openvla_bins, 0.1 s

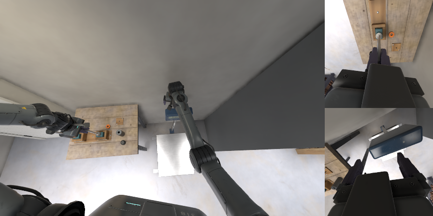R 71 -31 831, 0 36 93, 99 14 -6, 94. L -470 135 718, 0 36 93, 18 -92 35, 12. Base. Camera 967, 0 -36 -93

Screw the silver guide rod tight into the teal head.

128 128 128 128 128 128 255 128 128 128 128 131 133 72 128 128 128
